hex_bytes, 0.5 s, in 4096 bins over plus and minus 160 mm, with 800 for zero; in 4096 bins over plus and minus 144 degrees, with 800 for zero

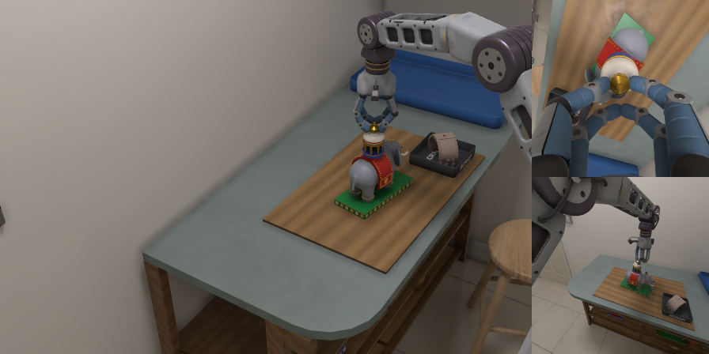R 228 906 1501, 0 100 1, -99 0 15, 18, tips 18 -17 146, 18 17 146, -18 6 142, -18 -5 142. Base. Camera 1131, -3 58 82, 100 5 0

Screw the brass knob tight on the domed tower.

8727378018037FFB50F94800800800800800800800800800800800800800800800
